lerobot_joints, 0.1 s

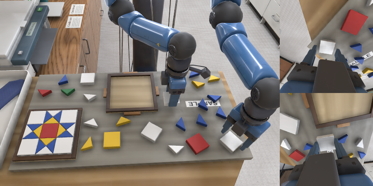R joints -35 23 83 0 -105 123, 484 71 73, 1 0 -100, -100 -4 -1, 53. L joints 4 36 60 0 -97 -57, 637 259 62, -1 0 -100, -80 -60 1, 63. Torso joints 759. Base. Camera 957 -54 669, -63 2 -77, 0 100 2
{"right_j1.pos": -35.4, "right_j2.pos": 23.2, "right_j3.pos": 82.8, "right_j4.pos": -0.2, "right_j5.pos": -105.5, "right_j6.pos": 122.9, "right_grip.pos": 56, "left_j1.pos": 4.3, "left_j2.pos": 35.5, "left_j3.pos": 60.5, "left_j4.pos": -0.3, "left_j5.pos": -96.5, "left_j6.pos": -57.1, "left_grip.pos": 67, "t1.pos": 759.0, "forward.pos": 0.0, "left.pos": 0.0, "turn_left.pos": 0.0}

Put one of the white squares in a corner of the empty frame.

{"right_j1.pos": -34.9, "right_j2.pos": 15.0, "right_j3.pos": 95.5, "right_j4.pos": -0.2, "right_j5.pos": -110.5, "right_j6.pos": 122.1, "right_grip.pos": 52, "left_j1.pos": 4.3, "left_j2.pos": 35.4, "left_j3.pos": 60.8, "left_j4.pos": -0.3, "left_j5.pos": -96.7, "left_j6.pos": -57.1, "left_grip.pos": 67, "t1.pos": 759.0, "forward.pos": 0.2, "left.pos": -0.1, "turn_left.pos": 0.0}
